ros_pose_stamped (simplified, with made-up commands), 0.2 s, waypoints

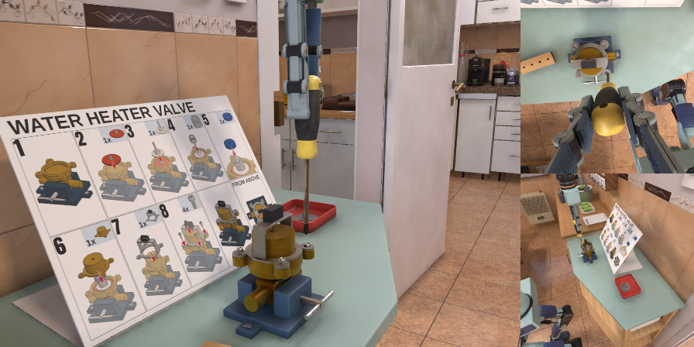R 440 198 1117, 0 0 -100, 5 -100 0, 31. Base. Camera 240 718 1157, 44 -87 -23, -90 -44 -3
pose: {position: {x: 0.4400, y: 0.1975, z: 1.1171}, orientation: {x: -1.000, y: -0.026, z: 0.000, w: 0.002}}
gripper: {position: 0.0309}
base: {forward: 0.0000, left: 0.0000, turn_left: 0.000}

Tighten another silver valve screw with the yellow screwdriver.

pose: {position: {x: 0.4587, y: 0.1856, z: 1.1191}, orientation: {x: -0.988, y: -0.157, z: 0.001, w: 0.002}}
gripper: {position: 0.0221}
base: {forward: 0.0004, left: -0.0003, turn_left: 0.000}
